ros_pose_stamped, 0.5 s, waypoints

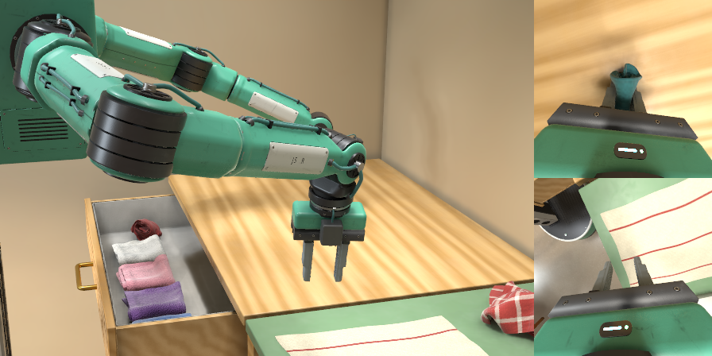R 470 -432 320, -2 17 -99, 98 -18 -5, 40. L 786 356 157, 24 -6 -97, -43 -90 -5, 22. Base. Camera 75 -1536 846, 25 92 -30, 96 -26 0
right_pose: {position: {x: 0.4704, y: -0.4316, z: 0.3204}, orientation: {x: -0.768, y: -0.635, z: -0.046, w: 0.070}}
right_gripper: {position: 0.0404}
left_pose: {position: {x: 0.7861, y: 0.3562, z: 0.1573}, orientation: {x: 0.968, y: -0.220, z: 0.123, w: 0.004}}
left_gripper: {position: 0.0218}
base: {forward: 0.0000, left: 0.0000, turn_left: 0.000}

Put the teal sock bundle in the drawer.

right_pose: {position: {x: 0.4706, y: -0.4314, z: 0.3204}, orientation: {x: -0.768, y: -0.635, z: -0.046, w: 0.070}}
left_pose: {position: {x: 0.7708, y: 0.3583, z: 0.2190}, orientation: {x: 0.965, y: -0.231, z: 0.124, w: 0.009}}
left_gripper: {position: 0.0200}
base: {forward: -0.0002, left: 0.0001, turn_left: 0.000}
